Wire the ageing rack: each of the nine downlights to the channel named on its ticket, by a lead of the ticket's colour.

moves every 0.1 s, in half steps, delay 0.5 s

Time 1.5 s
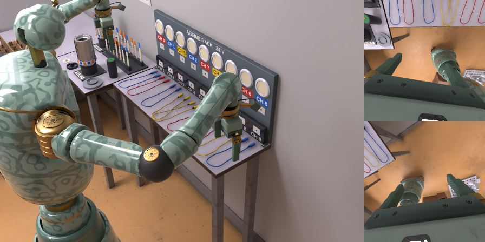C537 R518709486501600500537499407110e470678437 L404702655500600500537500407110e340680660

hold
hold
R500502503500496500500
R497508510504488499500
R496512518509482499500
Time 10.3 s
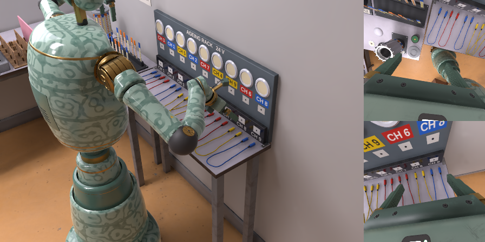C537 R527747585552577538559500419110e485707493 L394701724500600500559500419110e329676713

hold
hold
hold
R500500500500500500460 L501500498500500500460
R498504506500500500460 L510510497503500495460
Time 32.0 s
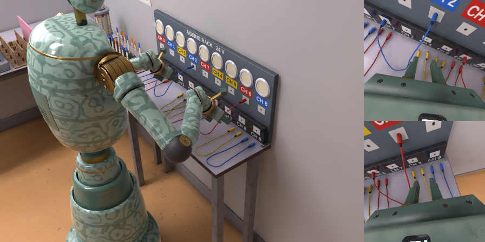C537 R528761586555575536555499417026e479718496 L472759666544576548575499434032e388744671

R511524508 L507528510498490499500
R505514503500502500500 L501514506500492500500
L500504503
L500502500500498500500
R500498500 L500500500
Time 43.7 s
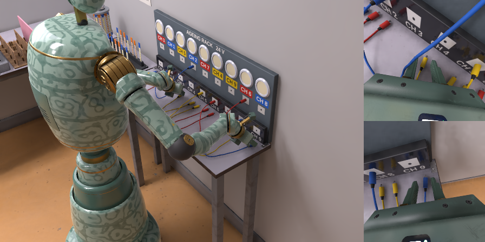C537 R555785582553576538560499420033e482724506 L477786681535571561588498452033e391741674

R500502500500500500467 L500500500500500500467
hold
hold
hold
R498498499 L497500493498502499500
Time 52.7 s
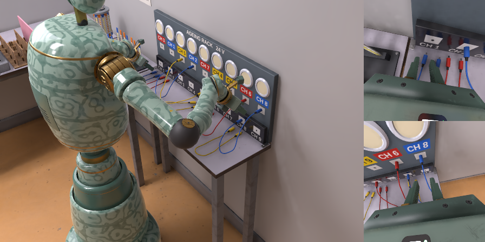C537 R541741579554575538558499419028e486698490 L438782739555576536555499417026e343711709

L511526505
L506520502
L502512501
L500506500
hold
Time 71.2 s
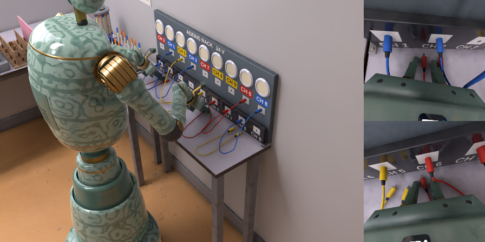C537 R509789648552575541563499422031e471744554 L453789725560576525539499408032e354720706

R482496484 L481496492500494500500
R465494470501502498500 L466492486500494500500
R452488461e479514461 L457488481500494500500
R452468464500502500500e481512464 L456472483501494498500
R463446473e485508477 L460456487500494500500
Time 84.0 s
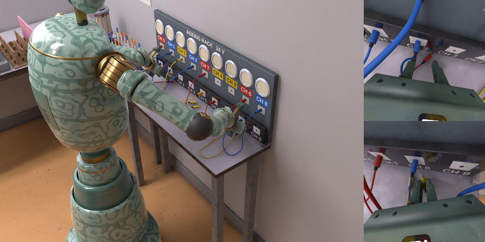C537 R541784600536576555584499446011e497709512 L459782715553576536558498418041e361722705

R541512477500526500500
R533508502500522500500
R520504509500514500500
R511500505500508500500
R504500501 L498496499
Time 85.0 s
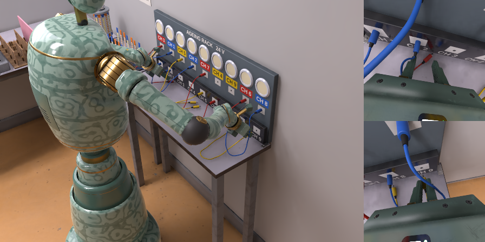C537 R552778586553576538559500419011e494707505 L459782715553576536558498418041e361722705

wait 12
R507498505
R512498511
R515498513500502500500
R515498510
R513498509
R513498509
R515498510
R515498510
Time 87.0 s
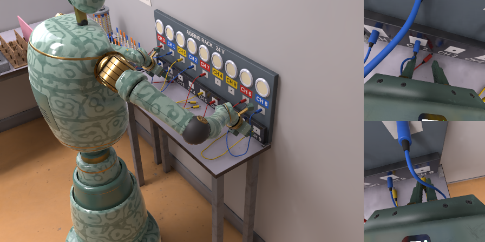C537 R554778588553576538558500419011e495708508 L459782715553576536558498418041e361723705

R516498512
R520498514
hold
R513498509502500497500
R508498506e503496502
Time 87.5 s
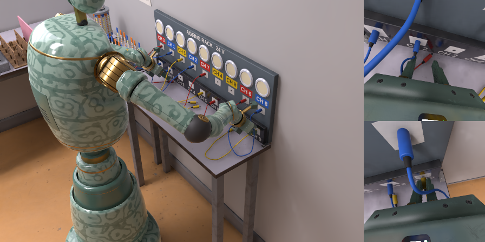C537 R557777590553576537558499418011e496709510 L459782714553576536558498418041e361723705

R502498501
R499498502
hold
R500498503
hold
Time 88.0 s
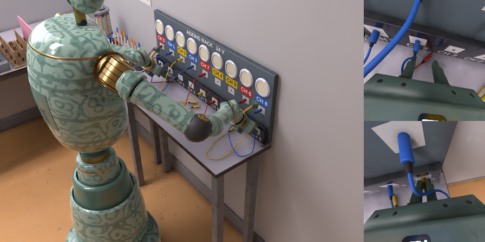C537 R558778590553576537558499419011e496709512 L459781714554576536558499418041e361722705

hold
L506508499503504495500
L512518496506508492500
L517524497506512492500
L520524502506512492500
L523524506506512492500
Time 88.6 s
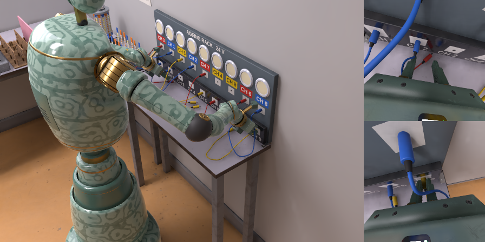C537 R557778590554576537558499419011e496709511 L459782714553576536558499418041e361722705

L523522506503510492500
L519514504
L514508505
L511506505
hold
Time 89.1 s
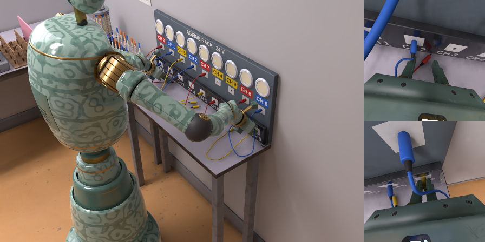C537 R557778590554576537558499418011e496709511 L463787715561570536551499414041e361725703

hold
hold
L509504501500512500460
L510504500500518500500
hold
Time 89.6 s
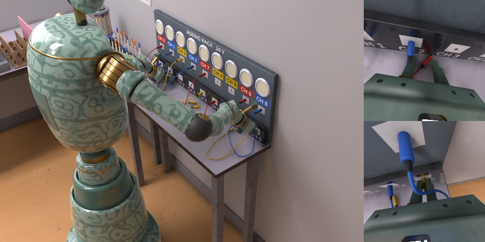C537 R557778590554575538558499419011e496709511 L464788716563569536550499414041e362726702

L509502501497506500500
hold
hold
hold
L501502498501502498500
L494500488500504500500
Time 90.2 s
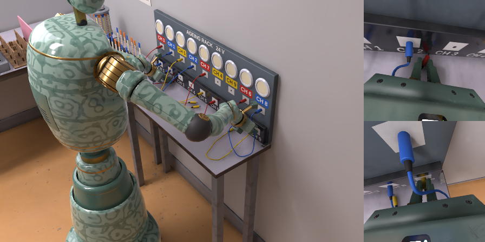C537 R557778590554575538558499418011e496709511 L465788715565569531543500410014e362724704

L491500479499508502500
L492502463498514503500
L499502463499516504500
L505500469499514502500
L505500479499510502500
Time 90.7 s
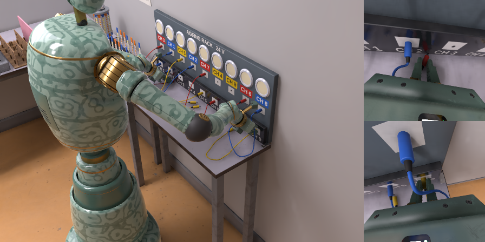C537 R557778590554575538558499419011e496709511 L465788714566569529542499409012e362724704

L501500488
Le507494505
hold
L500500500
hold
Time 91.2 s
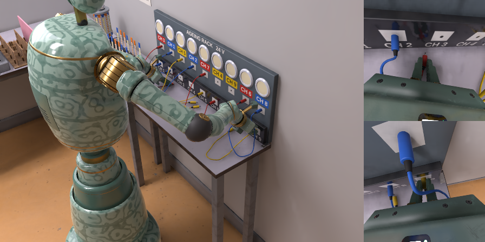C537 R557778590554576538558499419011e496709511 L464789707567571522532499405011e361723705

hold
L501490496500496500500
L501476491500490500500
L504460481500480500500
L507450476500470500500
L516458477500466500500
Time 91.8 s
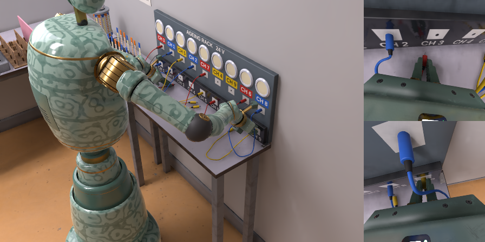C537 R557778590554576538558499419011e496709511 L464789706567571521530499405011e362722705

L522474483500470500500
L519490494500478500500
L513496502500486500500
hold
hold
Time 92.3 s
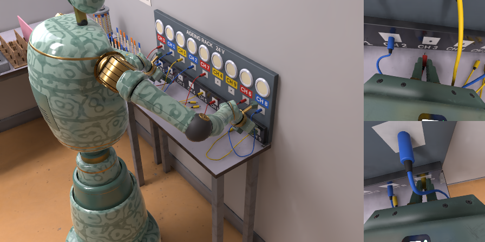C537 R557778590554576538558499419011e496709511 L466779701562571533548499412011e364726702

L500500500
hold
hold
hold
L507498505
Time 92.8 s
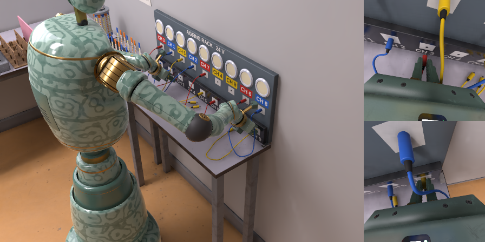C537 R557778590554576538558499419011e496709511 L469778701558572540557499418011e369729699

L511498508
L513498509499500502500
L511498508
L513498509
L513500509
L515498510
L516498512
L518500516
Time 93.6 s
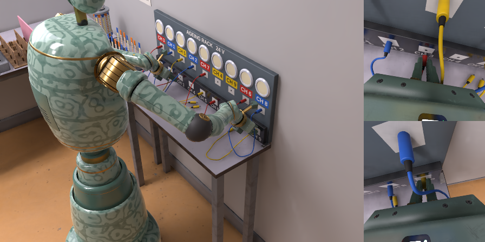C537 R557778590554576538558499419011e496709511 L472778702557572539557499418011e371729699

L522500518e517492504
L518500516
L515500513
L509500509
L502500504
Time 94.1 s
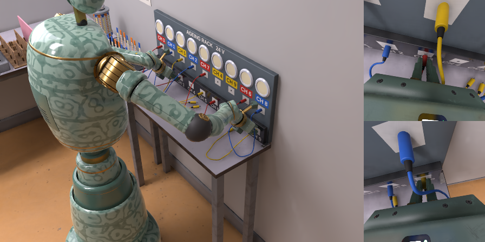C537 R557778590554575538558499419011e496709511 L474778704556573539557499418011e374729699

L500500503
hold
hold
R500498500 L502498501
R498498499 L500500500500500500500
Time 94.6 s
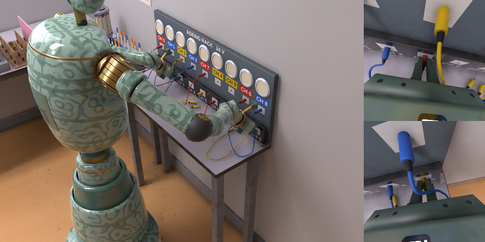C537 R557778590554575538558499418011e496709511 L475778704556573539557499418011e374728700

hold
R498498499500500500517 L499500502500500500517
hold
hold
hold
L498498496
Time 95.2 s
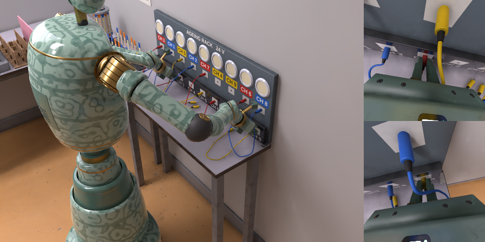C537 R557778590554575538558499419011e496709511 L474778704557573539557499418011e374728700

R490492493 L489490492
R478480489 L478480489
R460468491 L463470491
R445460498 L448464497
R436456501 L439464503
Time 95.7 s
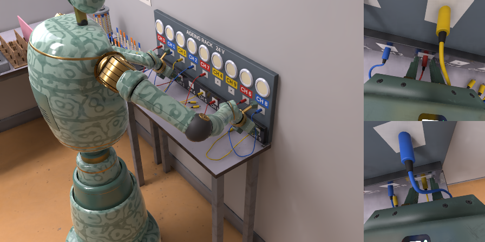C537 R557777590554575538558499419028e496709511 L474778704557573539557499418028e374728700

R434452500 L437464502
R435450488 L441460493e449472520
R441450475 L444458482e457474516
R448450470 L448456473e462478512
R455454470500500500500 L452458471
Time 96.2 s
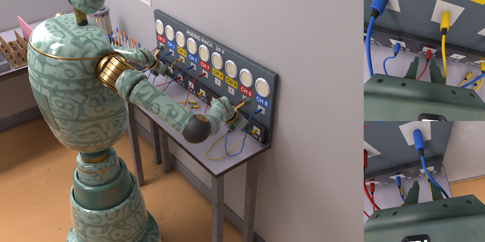C537 R546769589554575538558499419028e494704504 L464771703557573538557499418028e364725703

R465466477 L465468477
R477478484 L477478484
R489488492 L489490492
hold
hold
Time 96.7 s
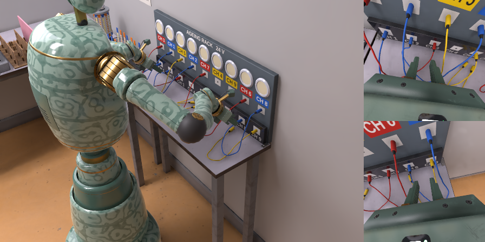C537 R533758584554575538558499419028e492697496 L451761698557573538557499418028e354720706

hold
hold
hold
hold
R494494508500502500512 L503502485500504500504
R487490518501504498500 L508508469500510500500
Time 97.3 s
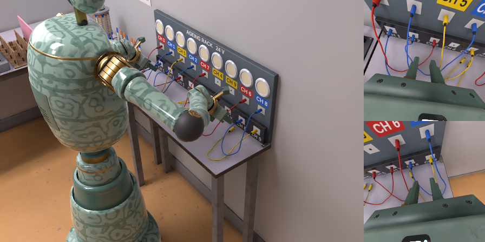C537 R528754581554575538558499419028e490692492 L446758696556573538557499418028e350718707

R482484529501504498500 L512514449500512500500
R478482538500504500500 L515518434500512500500
R475482549500504500500 L520520421499512502500e539540473
R477484557500504500500 L521522415499512502500e543544467
R479492564500504500500 L525524413499512502500e544546462
R484500567500506500500 L529524415499512502500e546544459
R491518567 L540524423500512500500e553536459
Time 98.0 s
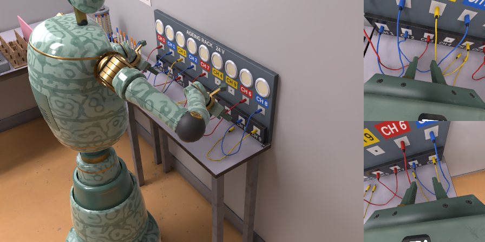C537 R526752586555575537556500417040e491695494 L448760688559573535552499414032e352721705

R502532563500504500500 L555522436500514500500
R511548550500504500500 L571516472499514502500
R513560536500504500500e497532542 L580510505499514502500
R514568525500504500500e494528530 L582506534499512502500
R516570519501504498500e491526523 L578506548499512502500
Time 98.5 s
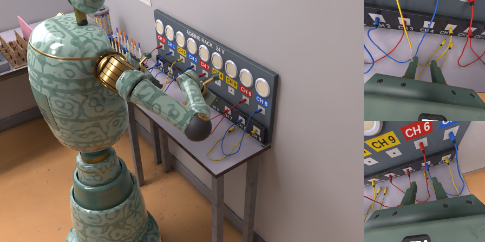C537 R520751603556575534552500415040e497709513 L456767665561574527541499409032e366734694

R517570510501504498500 L575514553498512499500
R519570504500504500500 L568526546498514499500
R520568497502504501500 L552544520500514500500
R519562491502504501500 L538554495499512502500
R521542478500504500500 L525542471499512502500
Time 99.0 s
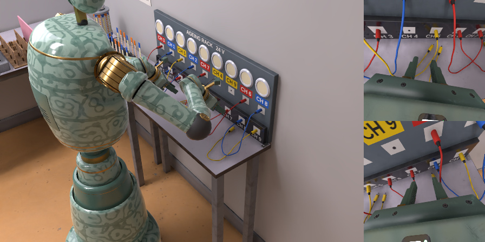C537 R524764612558575532549499413040e496717523 L474770665563575521532500405032e378733693

R522520469500506500500 L518518464500512500500
R516506470500506500500 L511504471500512500500
R508502481500506500500 L506500482500510500500e510492503
L501500491
R502500497
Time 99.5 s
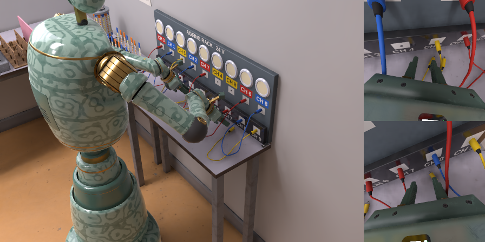C537 R530782612559575529545500411040e493723526 L489781669564576512520499402032e389730692

L500500497
hold
hold
hold
R506506502500488500495 L504512498500510500495
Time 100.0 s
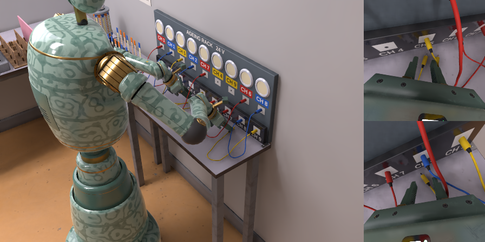C537 R532784608560575527542500409040e493723524 L491781665565576508513500401032e391730691

R514516505500478500500 L510524497500520500500
R518520506501480498500e511486495 L514530500500518500500
R515520506501486498500 L514528500500512500500
R512514504500492500500 L510522500500506500500
R507510500 L507512500
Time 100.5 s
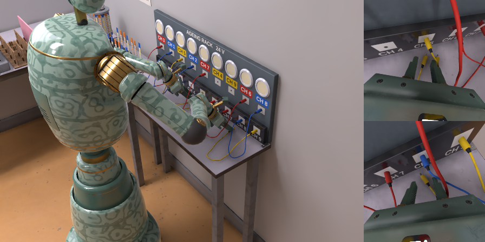C537 R532784608560575528542500409036e493723524 L491782664565576508513499401031e391730691

L503506500
hold
hold
R499500502500500500465 L500500500500500500473
hold
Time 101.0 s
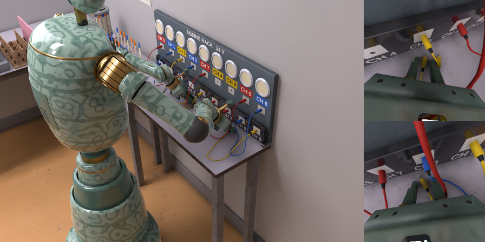C537 R536788609556575535554499416035e495720524 L495789664566576500501500400027e394729690

hold
hold
R500498500 L497500500
R492494494 L490500500500498500500
R481490489 L483498500500494500500
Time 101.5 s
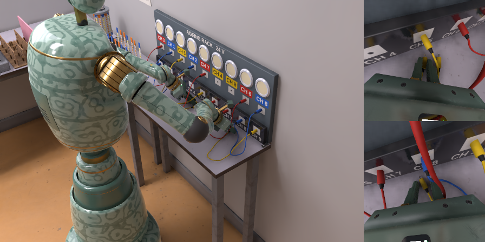C537 R536789609556575535554499416015e494721524 L495789664566575500501499400011e394729690

R465480477500498500500 L472496502500488500500
R452468471 L464492502500484500500
R447446482500498500500 L458490500500482500500
R447426499 L456484500500480500500
R454414516e511480498 L460472501500480500500
